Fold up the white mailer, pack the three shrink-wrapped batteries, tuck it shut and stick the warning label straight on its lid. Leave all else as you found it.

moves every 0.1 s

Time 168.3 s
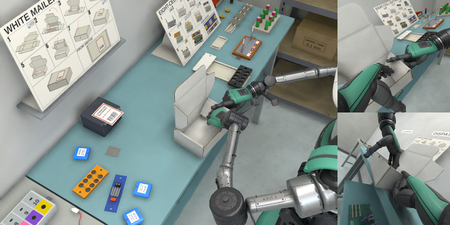C548 R554799520447582477425443467000t531579585i521646594m505540564r490538559l478538554e678758548 L551785494521596517561501421090t515506625i521400626m504401625r488401621l473404607e541740381

Rt500510493i510496505 L504513505
Rt500512490i510496505 L504510506
Rt501510489i509498502 L504508505i501501500
Rt501505492i505499500 L505506506
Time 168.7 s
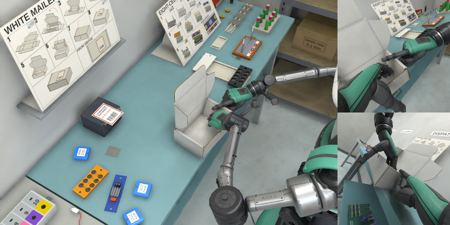C548 R553799521447582477425442468000t530587579i531646594m505540564r490538559l478538554e678758548 L552790496522596517561500421090t515506625i520401625m504401625r488401621l473404607e541742384

Rt501497500i500501498 L506503508
L507501509
Rt501490514i490502497 L509500510
R500505498t499490515i490504494 L510499511i504497501
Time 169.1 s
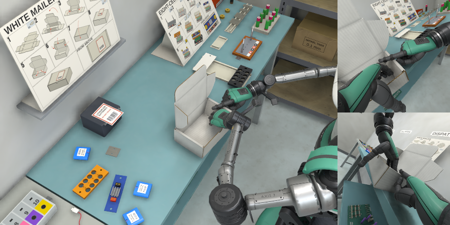C548 R553798520447581477425442468000t531587575i531646593m505540564r490538559l478538554e678758548 L554791498521596518563501422088t515506625i516404625m504401625r488401621l473404607e541743387

Rt499490516i490504494 L511497512
R499506499t499489516i493504494 L511496513i508495500
R498506498t500489515i500503495 L511496512i510495500
Rt501492512i505499503 L509496509i511495499
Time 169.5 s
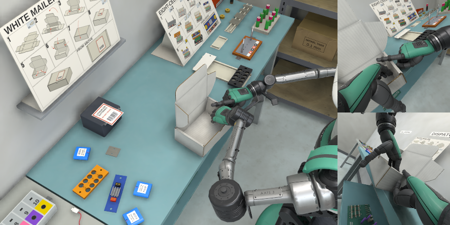C548 R553799521446581477425441468002t529578584i519650588m505540564r490538559l478538554e679759547 L556790501520596517564500423089t515506625i514404626m503400625r488401621l473404607e542744391

Rt503497507i510497505 Li512495499
Rt503505499i510494509 Li512495499
Rt504512491i509490512 Li512494499
Rt503513489i509490512 Li513494499
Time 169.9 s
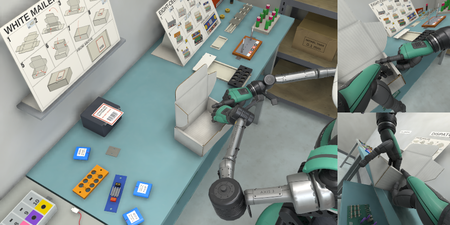C548 R554799521446581477425441469003t532576588i529648591m505540564r490538559l478538554e679759547 L556790502521597516564499423089t515506625i516404625m504400625r488401621l473404606e542744391

R499503494t502513486i507490512 L506497506i514493499
R498502493t500513482i502490511 L507496507i515492499
R498502493 L508496508i515491499
R498502493 L509496508i516490498
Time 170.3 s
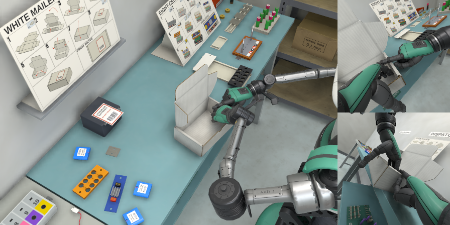C548 R553799521446580476426441469000t532586573i531643597m505540564r490538559l478538554e679759547 L556790502520597516565499424088t515506625i516405626m504401625r488401621l473404606e542744392

R499502493 L509496509i517490498
Rt499490521i494502498 L509496509i518490498
Rt497488526i491504496 Li518490497
Rt497487528i490505493 Li519490497
